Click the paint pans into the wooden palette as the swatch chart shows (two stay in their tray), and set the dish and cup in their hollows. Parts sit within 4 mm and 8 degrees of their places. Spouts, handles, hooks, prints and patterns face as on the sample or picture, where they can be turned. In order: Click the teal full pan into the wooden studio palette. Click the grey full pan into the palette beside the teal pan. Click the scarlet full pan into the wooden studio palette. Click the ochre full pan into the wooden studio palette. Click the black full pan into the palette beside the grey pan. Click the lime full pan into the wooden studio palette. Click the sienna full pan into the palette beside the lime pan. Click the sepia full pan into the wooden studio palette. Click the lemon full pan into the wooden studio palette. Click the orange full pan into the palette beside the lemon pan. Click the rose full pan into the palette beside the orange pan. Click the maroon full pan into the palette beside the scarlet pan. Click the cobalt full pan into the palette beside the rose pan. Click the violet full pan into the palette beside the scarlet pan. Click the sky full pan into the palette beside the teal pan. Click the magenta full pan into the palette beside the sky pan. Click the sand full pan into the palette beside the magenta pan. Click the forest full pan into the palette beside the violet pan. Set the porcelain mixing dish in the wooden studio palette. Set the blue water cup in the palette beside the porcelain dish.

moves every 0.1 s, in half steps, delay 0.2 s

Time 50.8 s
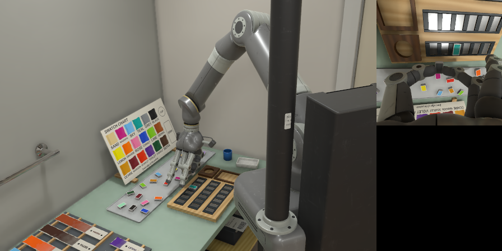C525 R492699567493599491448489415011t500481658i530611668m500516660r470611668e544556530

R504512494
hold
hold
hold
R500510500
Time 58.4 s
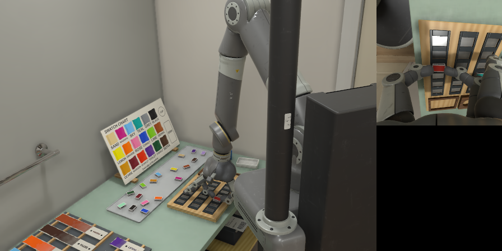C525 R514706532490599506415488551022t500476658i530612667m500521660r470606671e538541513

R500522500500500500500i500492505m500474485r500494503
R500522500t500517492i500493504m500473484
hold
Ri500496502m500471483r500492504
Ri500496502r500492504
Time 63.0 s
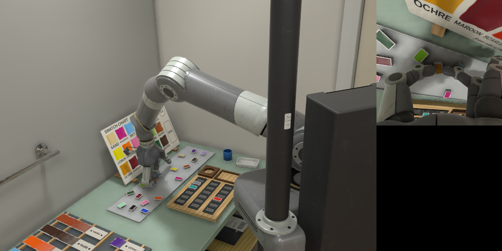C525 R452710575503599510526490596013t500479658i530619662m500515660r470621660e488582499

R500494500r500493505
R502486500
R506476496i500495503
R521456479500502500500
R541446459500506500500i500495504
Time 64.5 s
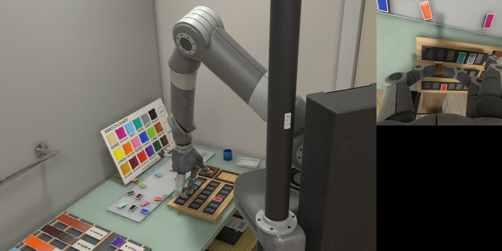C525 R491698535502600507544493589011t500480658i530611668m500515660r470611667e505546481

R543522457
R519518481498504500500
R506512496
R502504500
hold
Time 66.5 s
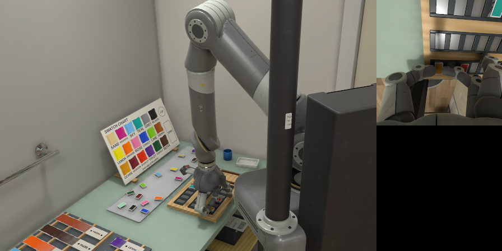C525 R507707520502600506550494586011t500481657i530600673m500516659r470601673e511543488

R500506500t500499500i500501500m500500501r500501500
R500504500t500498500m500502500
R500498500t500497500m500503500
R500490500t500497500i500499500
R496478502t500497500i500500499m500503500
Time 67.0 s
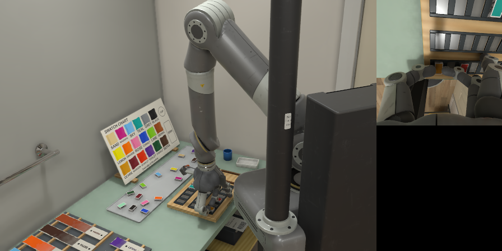C525 R507707520503600506550494586012t500480657i530601673m500516659r470601673e511543488

R480464503t500494500i500511493m500508500r500511493
R456460507t500494501i500518489r500516490
R423472511i500518488r500518488
R397490517500498498500i500512491r500513491
R381500520i500508494r500508493
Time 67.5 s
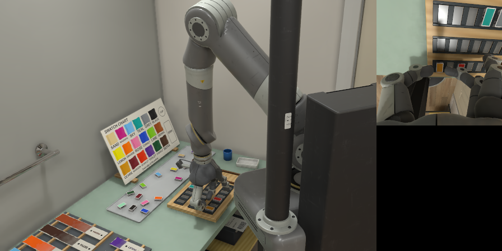C525 R502700521502600505550495586025t500474657i530610668m500523659r470610668e511540479

R377502520i500505496r500505496
R379500520
R379500520i500501499
R379500520500498502500e455556487
R381504520
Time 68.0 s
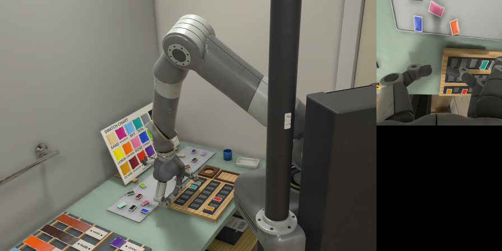C525 R470698526503600504550495587030t500472658i530624657m500526660r470624657e496551469

R391518517
R409532516
R445532510
R476524506
R494512502
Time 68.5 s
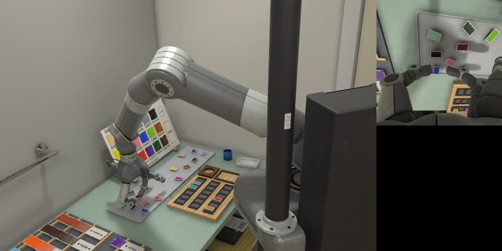C525 R442701530504600504549495587031t500472658i530625657m500526660r470625657e484569468

hold
hold
hold
R502512502
R502524502
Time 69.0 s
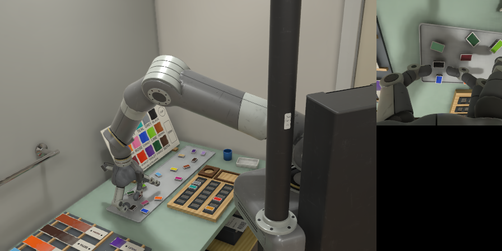C525 R436705531503600504549495587031t500472658i530625657m500526660r470625657e482573470

R500526502
R500516500t500505500m500496501
R500508500
Rt500505500m500495500
Rt500503500m500495500
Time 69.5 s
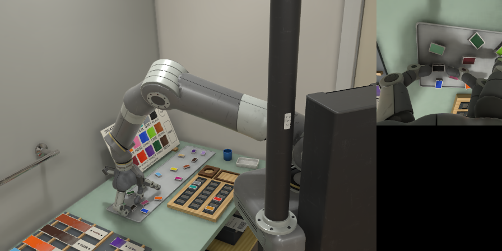C525 R436710531503600504549495587029t500472658i530625657m500525660r470625657e481576471

Rt500499500i500499501m500497499
Rt500500499i500494505m500497498r500497503
Ri500493506r500495504
R502500500t500502499i500492506m500497499r500494505
R502494500i500493505r500496503
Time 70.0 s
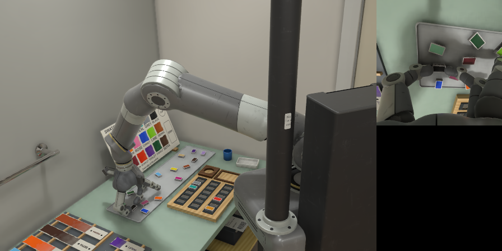C525 R436710532502600504549495587023t500475658i530623658m500521660r470624658e481576471

R500486500i500494504
R504474504500496500500i500495503r500502499
R523456515500482500500
R548444527500466500500
R577456543500448500500
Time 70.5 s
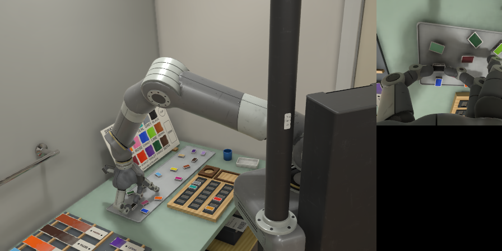C525 R437707532502600505548495588022t500475658i530613666m500521660r470614666e482573471

R598478556500434500500t500502499i500500501r500499501
R606494561500428498500
R606498561500426498500
R606500559500424500500r500500499
R606500559500424500500
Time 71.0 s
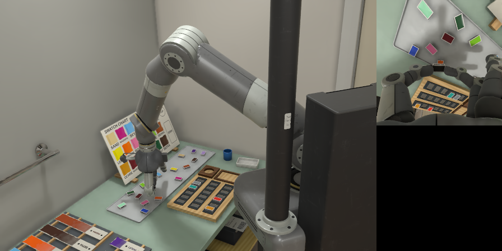C525 R458698544500600506498494600022t500475658i530611667m500521660r470616664e496557484

R606500559500426498500
R602500557498430498500e575486571
R594508554498436500500
R581518547500444500500
R554520531500464500500
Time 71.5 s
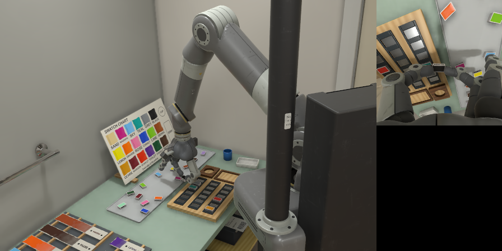C525 R487698560496600504433495574022t500475658i530611668m500521660r470611668e517549507

R525518512500482500500
R506512504
hold
hold
hold
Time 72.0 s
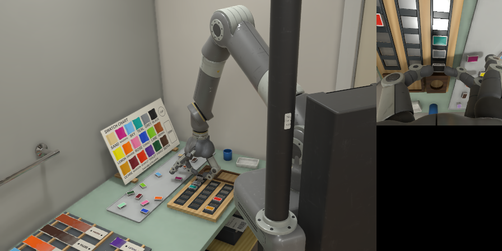C525 R500703567495600503414494550022t500475658i530611668m500521660r470611668e527551518

R500508500t500504498i500501499m500495498r500506495
R500516500t500509496m500487494
R500516498t500514493i500498501m500479489r500504497
R500512500i500495503r500503498
R500512500t500515492i500494504m500477488r500501499
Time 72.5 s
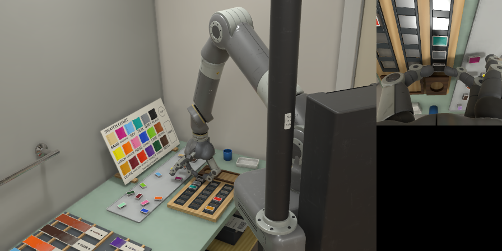C525 R500705567495600503414495551022t500476658i530611667m500521660r470611668e527552518

R500512500t500516492i500493504m500476487
R500518500i500494503r500499501
R500522500t500516491m500475486r500496503
Ri500495502m500473485r500495503
Rt500517492i500496502m500473484r500498501
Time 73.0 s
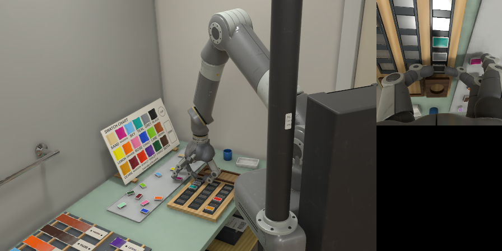C525 R500707567495600503414494551022t500476657i530602673m500521660r470612668e526553519

hold
Rt500518492i500497502m500472484r500497502
Rt500514494i500498501m500478488
R500512502t500505498i500500499m500492497r500498501
R500506502t500499500i500502499m500500501r500502499
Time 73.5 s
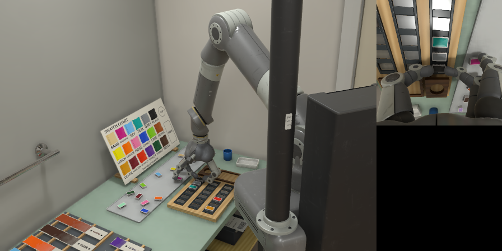C525 R499707567495600503414494551022t500475657i530597675m500521660r470607671e526554519

R500502500t500498500i500502499m500502500
R500498500t500497500m500504500
R500488500t500497500
R498478500500498500500t500501501i500526483m500500501r500517487
R480466501500488500500t500506500i500524485m500493498r500515488
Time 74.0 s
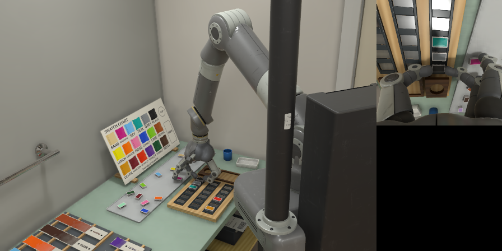C525 R499706567495600503414494551026t500473657i530599674m500523660r470608670e526553519

R456460501500476500500t500505501i500521485m500497500r500514489
R422472499500458502500t500506499i500505496m500493497r500505495
R394488499502442502500t500510496i500498501m500486493r500499500
R380500502500434502500t500500499i500501499m500497499r500502498
R376502500500432502500t500498501m500506503
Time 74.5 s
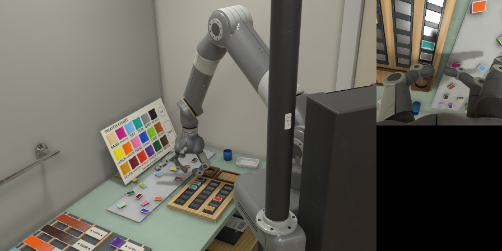C525 R486698567493600502404493528016t500478657i530623659m500518658r470622659e526551516

R376500500500432504500i500504497r500504497e463550516
R378502500500434506500m500506503e461556517
R390518501498440504500
R408532500498450504500
R442532500500468504500i500501499
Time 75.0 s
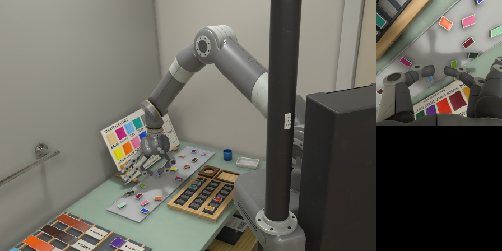C525 R452699567492600497407491465019t500478657i530624658m500520660r470625656e516563520

R474524502502486502500
R494512500
R500504500500500502500i500502498
hold
hold
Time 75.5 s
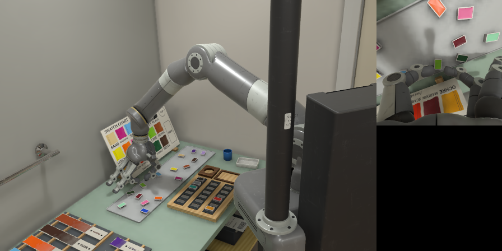C525 R442705567492600495416490446019t500478657i530623658m500520660r470625657e509576523

R500512500
R500524500
R500524500
R500516498t500504500i500502498m500496500
R500508498t500505500m500495500
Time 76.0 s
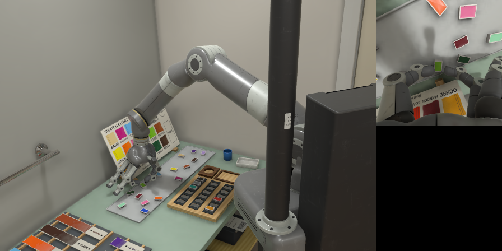C525 R441709567491599494416490446019t500478657i530623659m500520660r470625657e509578524

R500504500m500495500
Rt500504500m500495500
Rt500499500m500499499
Rt500500499i500500499m500497498r500497502
Ri500498502r500495504
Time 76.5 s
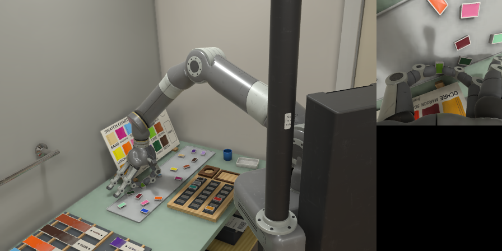C525 R441710567491599494416490446011t500482658i530622659m500516661r470625657e509579524

R502498500t500501499i500497502m500497499r500494505
R502494500i500499501r500492506
R500486500i500499500r500492506
R504474500i500501499r500493505
R526456494500494500500
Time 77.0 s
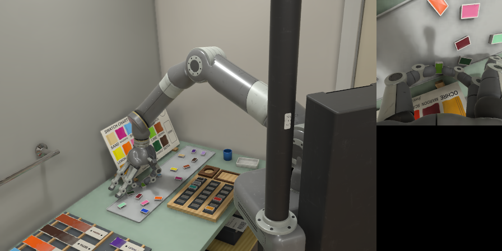C525 R442709567491599494416490446011t500481657i530616665m500515660r470617663e509579524

R551444489500490500500i500496503r500497502
R581456485502484498500
R603480479502480498500
R611494477500478498500
R613498477500478496500
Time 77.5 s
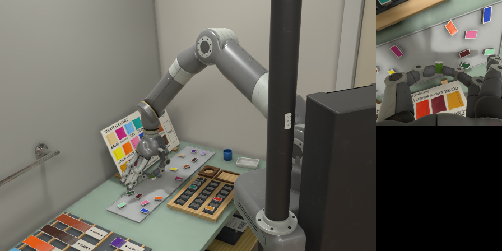C525 R455699564492600495422491438011t500481657i530613666m500515660r470611667e517566523

R613500477500478496500
R613500475500478498500
R615500476502478498500
R613502477502478496500
R601510477500480496500e540476495
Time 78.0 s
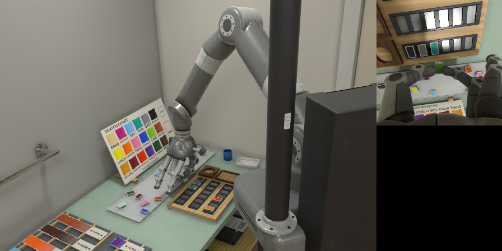C525 R487698558495600495437493423011t500481657i530612667m500515660r470611667e534552523

R583518483500482498500
R551520491500490498500
R524518494500496498500
R508512497
hold
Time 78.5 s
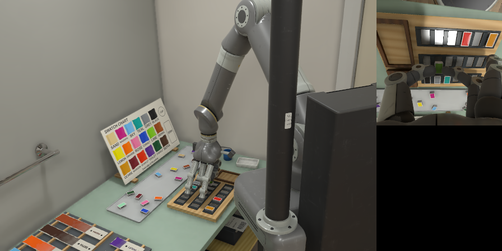C525 R508702553497600495449494414011t500481657i530612667m500515660r470611667e545547522

hold
hold
R500508502t500503499m500495498r500501500
R500516502t500508496m500487493r500500501
R500516500t500514493i500498501m500478487r500496502
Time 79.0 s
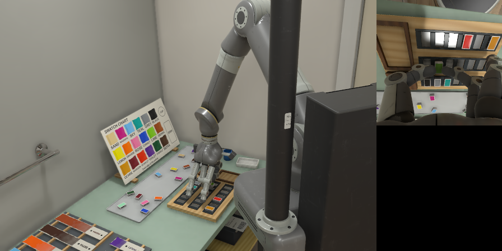C525 R509703553497600495449495414011t500481657i530612667m500515660r470611667e545547523

R500512500t500514492i500496503m500478486r500497502
R500512498t500515491i500494504m500477486
R500514500t500516491i500494504m500476485r500495503
R500518500t500516491i500496502m500475485r500495503
R500522500500500500500i500497502m500474484r500495503
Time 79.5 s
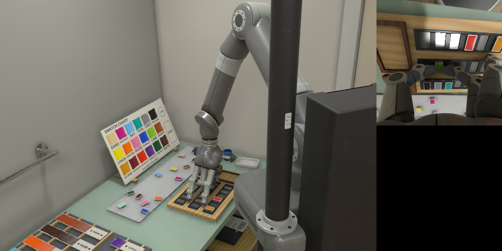C525 R509706553497600496449495414011t500481658i530608670m500516660r470609669e544550525

Ri500497502m500473484r500496502
Rt500517491i500496502m500472483r500496502
Ri500497501r500496502
Ri500497501r500495503
Rt500513493m500478488r500496502
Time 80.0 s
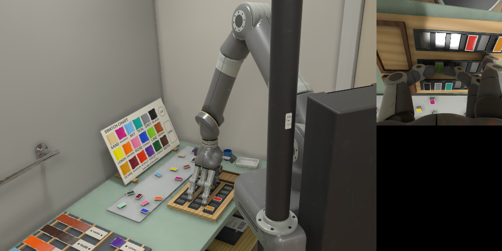C525 R509707553497600496449495414011t500482657i530604672m500516659r470603672e544550525

R500512500t500504498i500500501m500492497r500499500
R500506500t500499500i500500501m500500501r500501500
R500502500t500498500i500501500m500502500
R500498500t500497500m500503500
R500490500i500499500r500501499
R498478502t500497500m500503500r500499500
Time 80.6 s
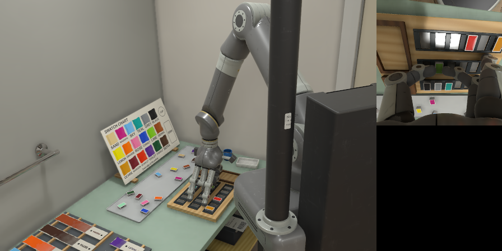C525 R509707553497600495449494414012t500481657i530604673m500516659r470604672e544550525

R491464517500506500500t500493500i500510493m500507500r500509494
R482460535500514500500t500493501i500514491r500514491
R470472562498524500500i500515490r500514490
R457490585496530502500i500512491m500503501r500511491
R450500597496534502500r500508493
